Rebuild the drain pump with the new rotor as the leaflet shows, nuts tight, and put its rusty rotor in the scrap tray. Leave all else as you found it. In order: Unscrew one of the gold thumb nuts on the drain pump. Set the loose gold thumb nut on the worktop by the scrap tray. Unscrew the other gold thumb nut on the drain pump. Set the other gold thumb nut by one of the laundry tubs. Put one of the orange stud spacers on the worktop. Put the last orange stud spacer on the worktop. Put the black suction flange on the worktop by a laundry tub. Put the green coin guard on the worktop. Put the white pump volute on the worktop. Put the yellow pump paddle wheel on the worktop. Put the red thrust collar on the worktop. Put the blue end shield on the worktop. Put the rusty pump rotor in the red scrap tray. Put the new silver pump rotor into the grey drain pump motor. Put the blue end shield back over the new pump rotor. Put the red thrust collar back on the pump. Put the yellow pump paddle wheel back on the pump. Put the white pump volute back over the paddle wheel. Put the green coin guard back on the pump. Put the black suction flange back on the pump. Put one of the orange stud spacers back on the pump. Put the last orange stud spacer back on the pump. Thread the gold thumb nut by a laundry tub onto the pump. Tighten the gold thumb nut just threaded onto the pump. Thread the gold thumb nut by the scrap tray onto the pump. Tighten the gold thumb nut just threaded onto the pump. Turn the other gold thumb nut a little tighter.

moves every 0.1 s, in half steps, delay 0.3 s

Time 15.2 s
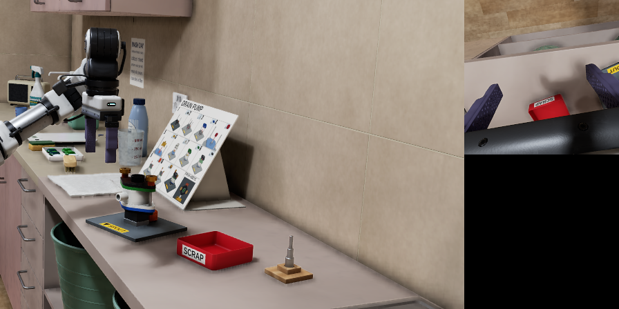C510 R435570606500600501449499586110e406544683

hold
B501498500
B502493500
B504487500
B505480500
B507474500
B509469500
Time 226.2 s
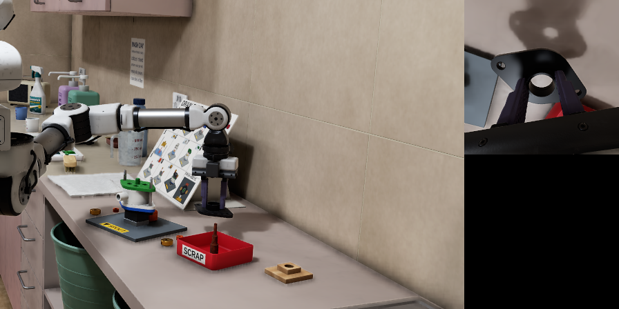C510 R494610678500600500599500485035e404561676

R411460516e420490502
R407468517
R405472518
R405472518
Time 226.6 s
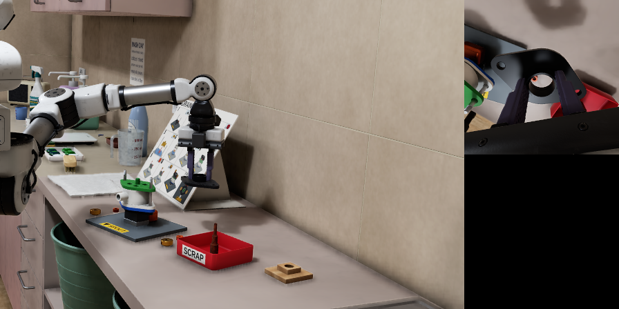C510 R482594680501600500599500485035e394554675

R407472517
R411474516
R425492515
R443512512
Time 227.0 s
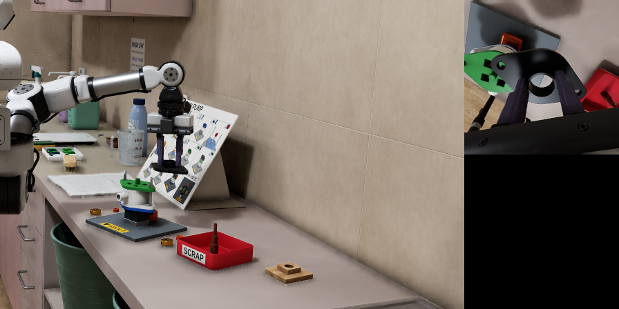C510 R461587684501600500599499485035e375552674

R469526508
R488526503
R498516500
hold
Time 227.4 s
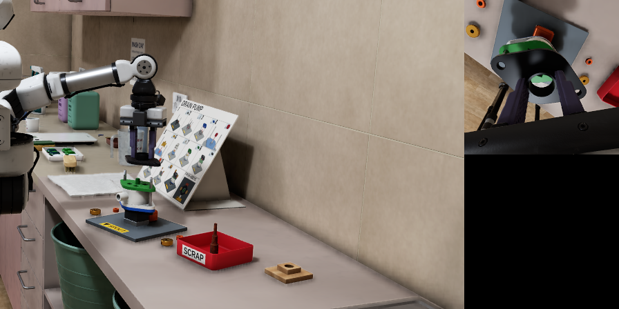C510 R445585687501600500599499485035e361553671

hold
R500500500
R500502500
R500508500
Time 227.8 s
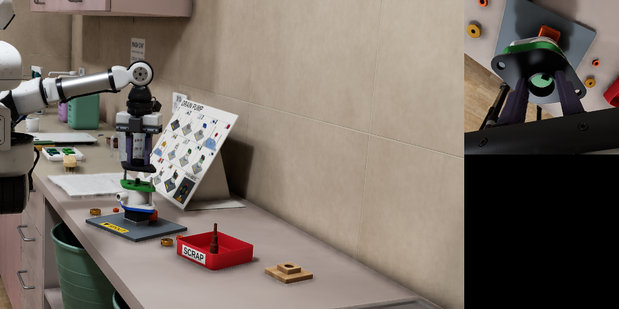C510 R444589688500600500599500485035e359555671

R501512498
R502516500
R500516500
R500518500
R500522500
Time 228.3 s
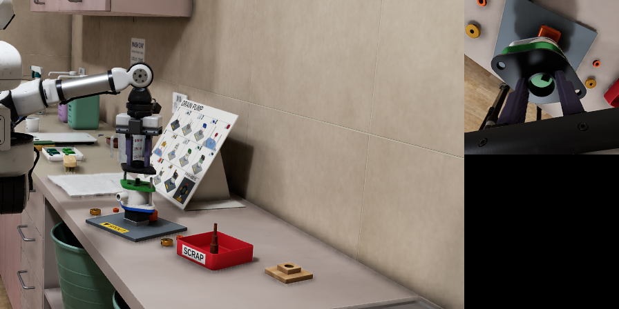C510 R444591687500600500599500485035e359556671

R500526500
R500526500
R500522500
R500516500
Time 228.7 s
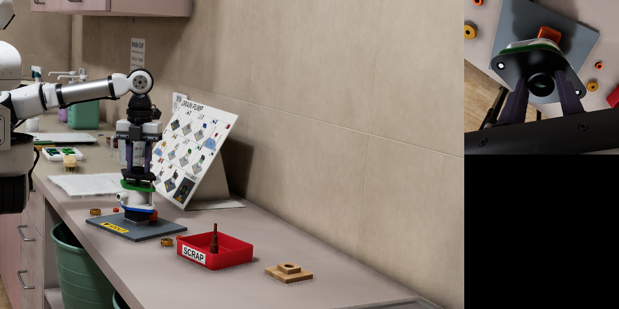C510 R444595687500600500599500485035e358558671

R500508500
hold
hold
R500504500500500500515
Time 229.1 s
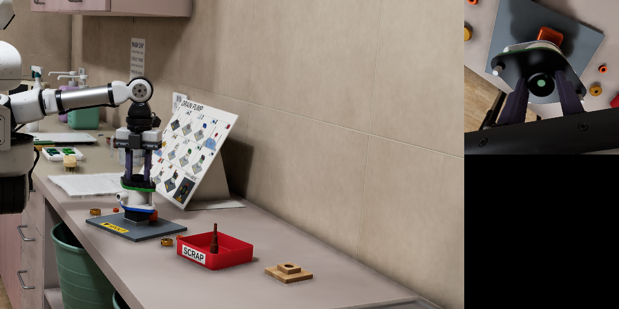C510 R444599687500600500599500485035e357560672

R500502500
hold
hold
hold
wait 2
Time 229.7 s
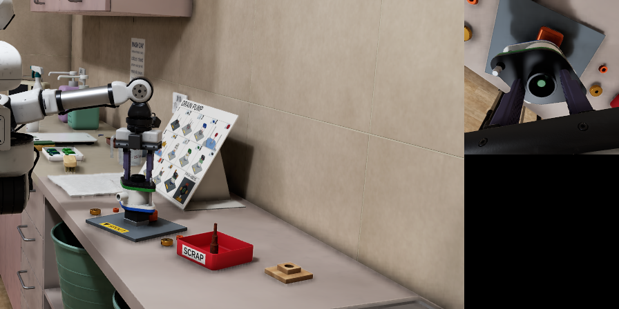C510 R444600687500600500599500485050e357560672

hold
R500482500
R500462500
R500440500e512478497
R499432502
R491448515
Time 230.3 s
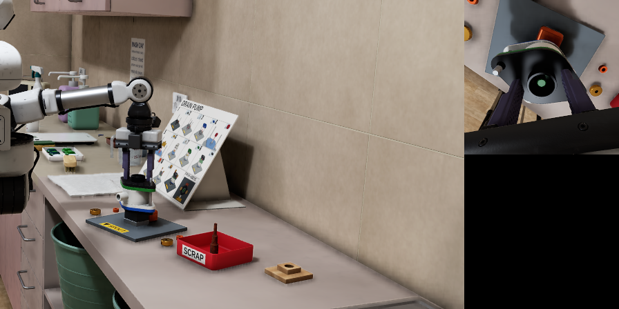C510 R444598687500600500599500485050e357560672

R483476529500500500481
R473512548
R466542562e479514497
R462558569e473508492
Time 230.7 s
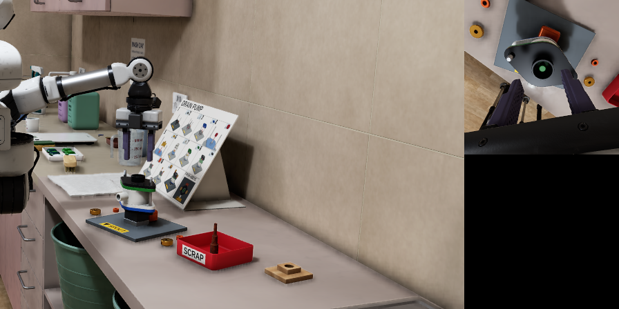C510 R443586689500600500599500485050e359554671

R458562572e476514496
R459564574e480528501
R460568572e485538506
R464576563502500501500e487544507
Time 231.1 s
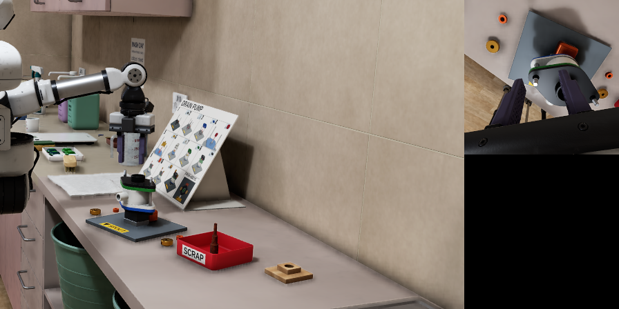C510 R436593701500600499599500485037e355557670

R470582553
R479584538
R487582524
R493562512
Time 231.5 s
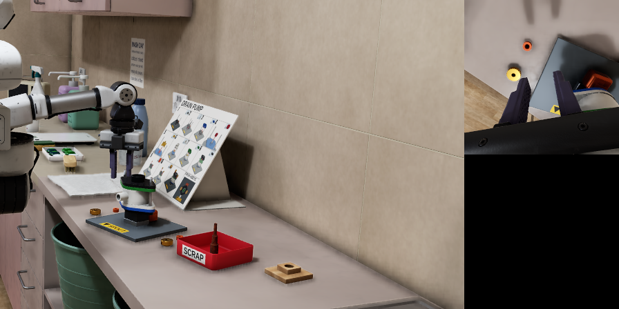C510 R428608716500600500599500485031e352564671

R497540503
R500518500
hold
R500500500
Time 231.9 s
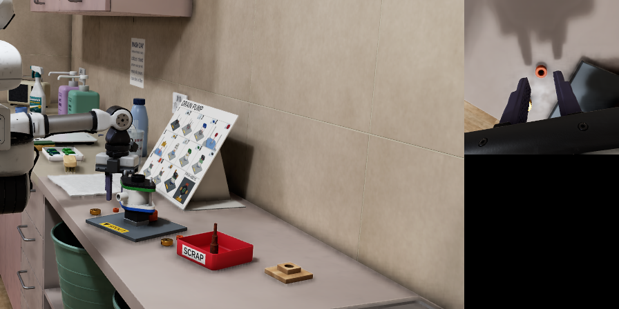C510 R424625722500600500599500485031e350573672

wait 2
R500508500
R500516500
R500520500
R500516500500500500469
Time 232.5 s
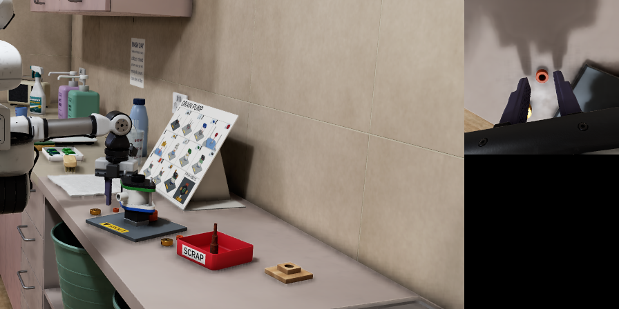C510 R424627722500600500599500485031e350574672

R500510500
hold
hold
R500500500
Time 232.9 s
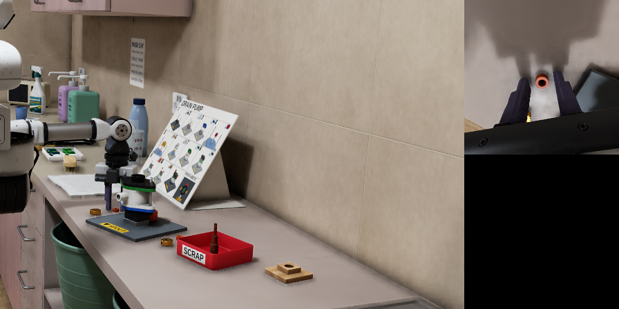C510 R424631722500600500599500485031e350576672

hold
hold
hold
hold
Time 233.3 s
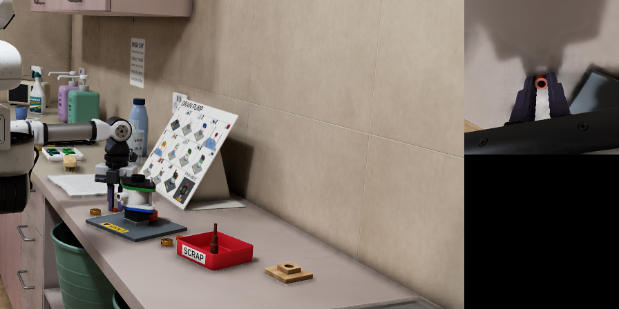C510 R424631722500600500599500485016e350576672

R500492500
R500480500
R500458500
R500434500
R501414498
R504402491
R510404475
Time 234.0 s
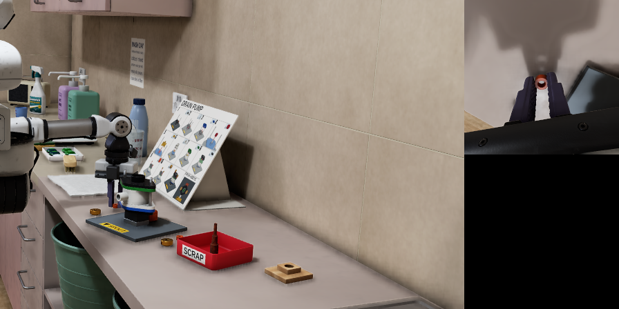C510 R424626722500600500599500485016e350573672

R516412457
R524426438
R529440427
R530452422
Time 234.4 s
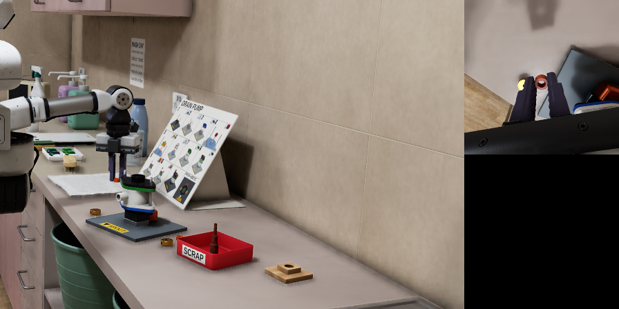C510 R425606719500600500599500485016e351563670

R528460429
R520470448498500499500e505488497
R513482468
R505492486
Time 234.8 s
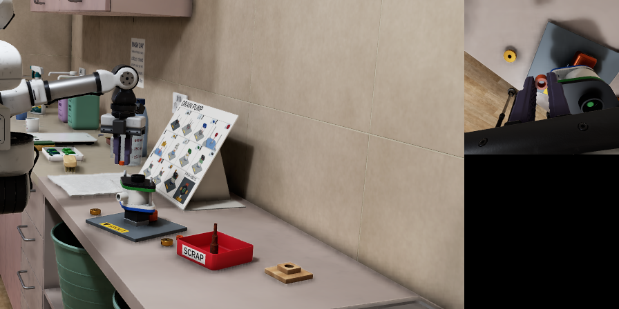C510 R431592705500600501599501485016e352555668

R501498496
hold
hold
R500510500
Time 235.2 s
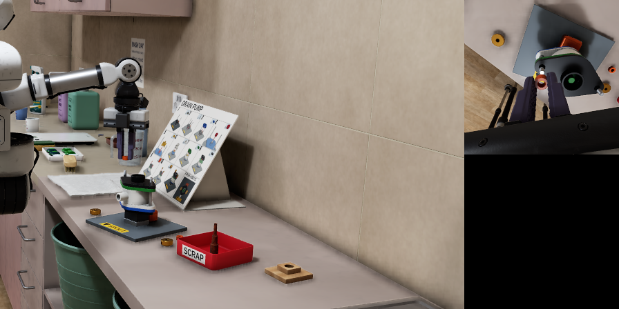C510 R434588697500600500599500485016e352553667

R500518500
R500524500
R500524500
R500522500
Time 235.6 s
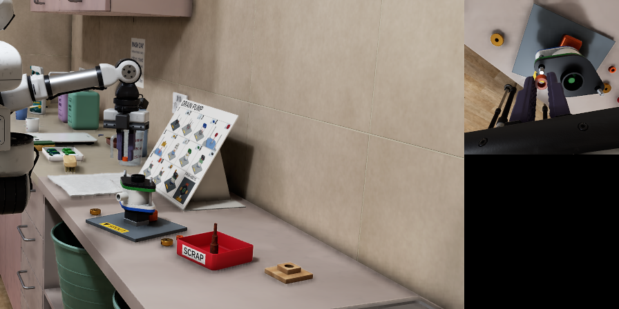C510 R434589696500600500599500485016e352553667

R500520500
R500522500
R500524500
R500524500
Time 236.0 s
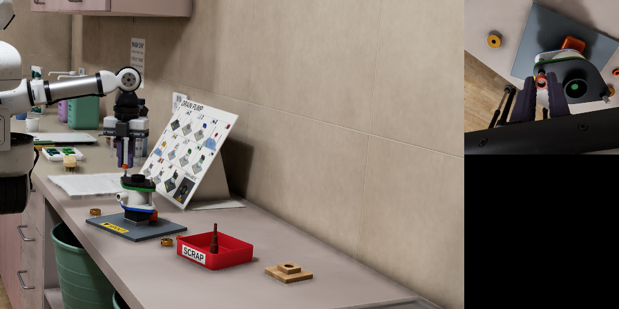C510 R434594696500600500599500485016e351555667

R500520500
hold
hold
hold
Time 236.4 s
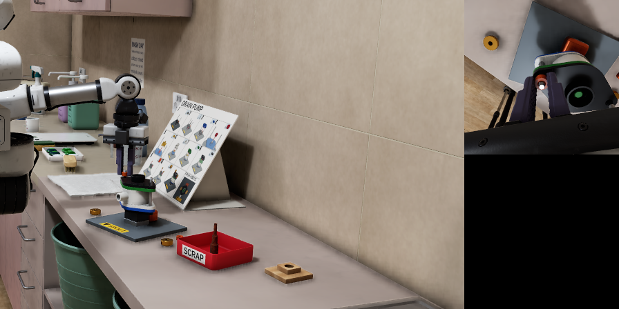C510 R434599696500600500599500485016e350558668

R500502500500500500516
hold
hold
hold
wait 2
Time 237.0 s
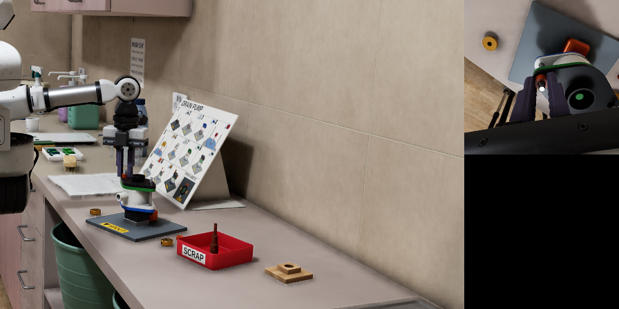C510 R434600696500600500599500485016e350558668

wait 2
R500482500
R500466500
R503458497
R510458491500496500500
